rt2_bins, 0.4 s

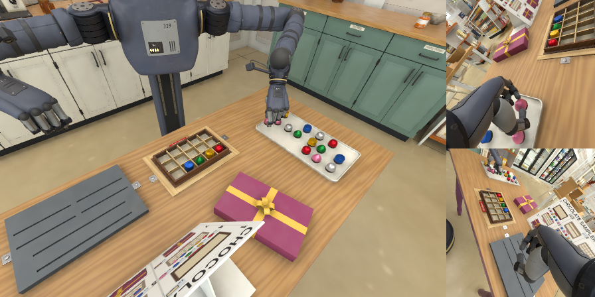R 500 -299 179, 0 0 -100, 50 87 0, 0, tips 17 35 107, 18 58 108, 7 43 74, -10 40 66, -21 39 60. L 449 311 27, 0 1 -100, -92 39 0, 14, tips 18 -26 106, 17 -65 108, 7 -44 67, -10 -41 59, -21 -41 54. Base. Camera 966 -67 515, -64 26 -72, 33 94 4

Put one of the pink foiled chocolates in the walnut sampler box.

0 128 128 128 128 128 128 252 128 128 128 128 128 128 128 128 128 128 128 128 128 128 128 146 73 153 128 128 128 226 128 128 128 128 128 128 128 129 129 127 127 128 128 128 128 128 128 128
